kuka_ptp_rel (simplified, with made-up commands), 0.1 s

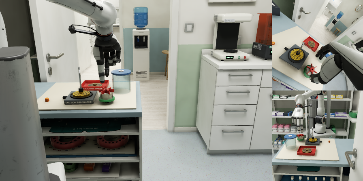R joints 47 -7 113 14 52 -60, 466 -307 135, 0 1 -100, 96 -27 0, 82, tips 21 15 177, 34 118 178, 9 118 178, -14 57 94, -31 56 84. Torso joints 426. Base. Camera -517 -143 397, 90 -29 -32, -31 -95 -1

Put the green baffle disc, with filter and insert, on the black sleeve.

PTP_REL {A1 0.48, A2 0.40, A3 0.69, A4 1.07, A5 -0.88, A6 -1.08}
